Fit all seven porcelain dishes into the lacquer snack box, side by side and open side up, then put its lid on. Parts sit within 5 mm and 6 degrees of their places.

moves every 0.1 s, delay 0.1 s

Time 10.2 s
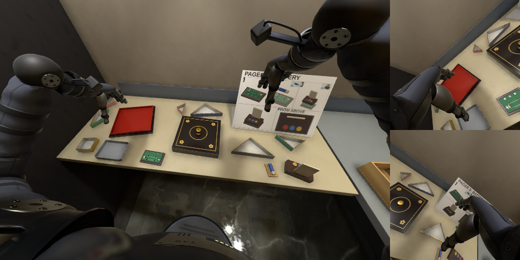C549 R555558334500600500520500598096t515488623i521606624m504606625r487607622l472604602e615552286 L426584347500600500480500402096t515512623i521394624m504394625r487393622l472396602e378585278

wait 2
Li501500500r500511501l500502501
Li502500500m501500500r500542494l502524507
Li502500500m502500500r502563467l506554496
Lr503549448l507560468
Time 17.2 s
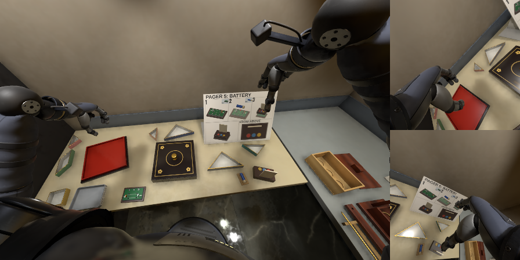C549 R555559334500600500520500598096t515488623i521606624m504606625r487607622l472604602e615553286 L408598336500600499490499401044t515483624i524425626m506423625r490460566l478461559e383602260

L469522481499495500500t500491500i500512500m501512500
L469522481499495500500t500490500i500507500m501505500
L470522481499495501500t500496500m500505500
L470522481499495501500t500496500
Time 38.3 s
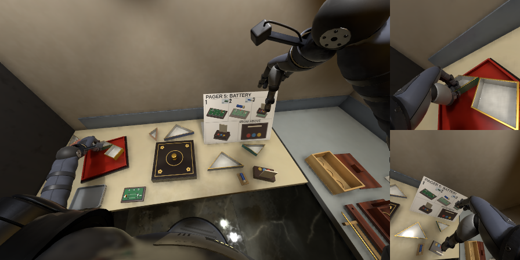C549 R555558334500600500520500598096t515488623i521606624m504606625r487607622l472604602e615552286 L366660353494598521537521410001t515462624i523446626m506445625r490457556l478458551e398619244

Lt500504500i500496500m500496500
Lt500506500i500494500m500494500r500500503l501502503
Lt500504500r500501504l500501503
Lr500502507l500501504
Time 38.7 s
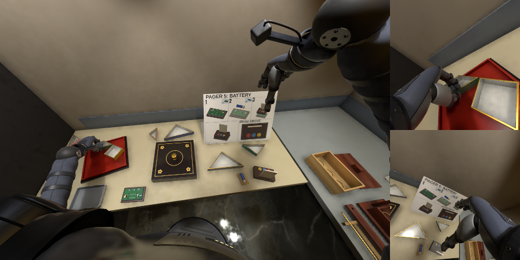C549 R555558334500600500520500598096t515488623i521606624m504606625r487607622l472604602e615552286 L366660353494598521537522410012t515467624i523440626m506440625r490458558l478459553e398619244

L500499500i501499500r500501504
L500492500r500499503
L500483500r500500502l500500502
L493474502500497500500r500500502
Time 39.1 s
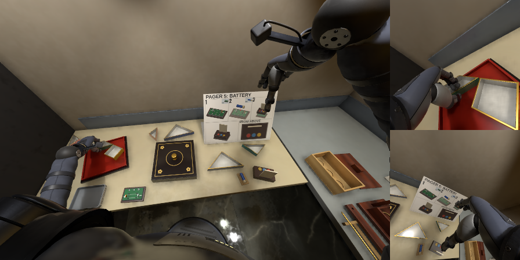C549 R555558334500600500520500598096t515488623i521606624m504606625r487607622l472604602e615552286 L366657353494598521537521410014t515468624i524439626m506438625r490459563l478460556e397618243

L483467505499492499500
L471472509499487499500r500500501l501500501
L460483512499484500500r500501501e492492527
L455492514498483500500
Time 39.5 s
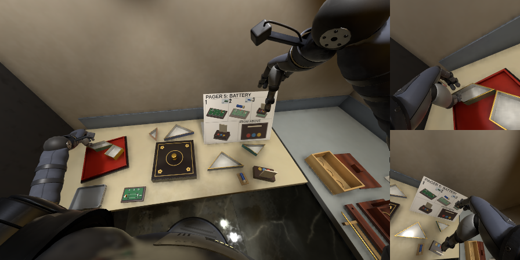C549 R555558334500600500520500598096t515488623i521606624m504606625r487607622l472604602e615552286 L356646356492598519550520416014t515468624i524439626m506438625r490459565l478460558e394615252

L454497514498482500500l500501501
L454501514499482500500
L454504514499483500500
L457511513499483500500l501500501
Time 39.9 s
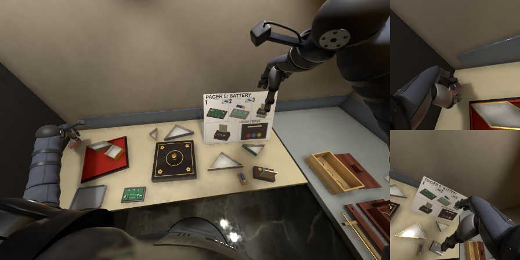C549 R555559334500600500520500598096t515488623i521606624m504606625r487607622l472604602e615553286 L335645362488598513571518432014t515468624i524439626m506438625r490460566l478461559e392610268

L461518512499484501500
L474521508499488501500
L489520504499493501500
L497513501
